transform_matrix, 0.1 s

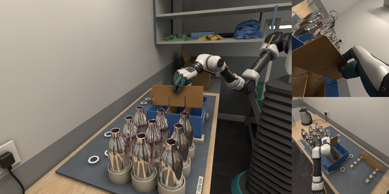R 710 -242 1119, 52 -23 -82, 83 37 42, 0, tips 9 44 121, 24 49 125, 7 56 126, -10 43 56, -22 42 50. Base. Camera 1222 406 1409, -43 -83 -36, -88 48 -5
matrix: -0.210 0.825 0.524 0.710 0.900 0.373 -0.226 -0.242 -0.382 0.424 -0.821 1.119; gripper: 0.000; thumb: 0.009 0.044 0.121; index: 0.024 0.049 0.125; middle: 0.007 0.056 0.126; ring: -0.010 0.043 0.056; little: -0.022 0.042 0.050
base: 0.000 0.000 0.000

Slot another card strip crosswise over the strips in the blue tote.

matrix: -0.210 0.825 0.525 0.710 0.900 0.373 -0.227 -0.243 -0.382 0.425 -0.821 1.119; thumb: 0.029 0.092 0.081; index: 0.016 0.028 0.113; middle: 0.004 0.021 0.096; ring: -0.010 0.044 0.055
